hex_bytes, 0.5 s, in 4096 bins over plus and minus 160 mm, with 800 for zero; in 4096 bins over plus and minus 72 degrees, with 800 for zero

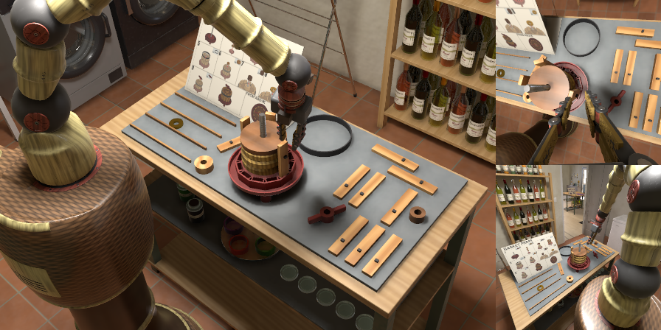R 35 1071 1166, -3 96 27, 87 16 -47, 30. Base. Camera 1315, -5 71 71, 100 7 0

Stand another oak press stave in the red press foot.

84071087B6F66ED9AFC66800800800
